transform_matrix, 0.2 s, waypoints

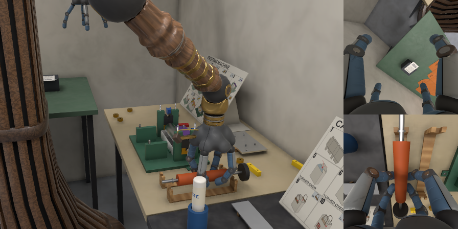R 455 -505 58, 0 0 -100, 71 70 0, 37, tips 0 -30 177, 28 4 176, 5 27 176, -27 -4 176. L 204 659 384, 0 0 -100, 0 -100 0, 195, tips 0 110 179, 110 0 179, 0 -110 179, -110 0 179. Base. Camera 51 -1338 605, 30 89 -35, 95 -31 2
right matrix: -0.703 0.711 0.002 0.455 0.711 0.703 -0.001 -0.505 -0.002 0.001 -1.000 0.058; gripper: 0.037; thumb: 0.000 -0.030 0.177; index: 0.028 0.004 0.176; middle: 0.005 0.027 0.176; ring: -0.027 -0.004 0.176
left matrix: 1.000 0.000 -0.002 0.204 0.000 -1.000 0.000 0.659 -0.002 0.000 -1.000 0.384; gripper: 0.195; thumb: 0.000 0.110 0.179; index: 0.110 0.000 0.179; middle: 0.000 -0.110 0.179; ring: -0.110 0.000 0.179
base: 0.000 0.000 0.000

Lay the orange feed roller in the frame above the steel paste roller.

right matrix: -0.562 0.827 0.002 0.454 0.827 0.562 -0.002 -0.469 -0.003 0.001 -1.000 0.118; gripper: 0.023; thumb: 0.000 -0.015 0.169; index: 0.008 -0.008 0.165; middle: -0.006 0.006 0.165; ring: -0.007 0.006 0.165
left matrix: 1.000 -0.001 -0.001 0.204 -0.001 -1.000 -0.002 0.659 -0.001 0.002 -1.000 0.383
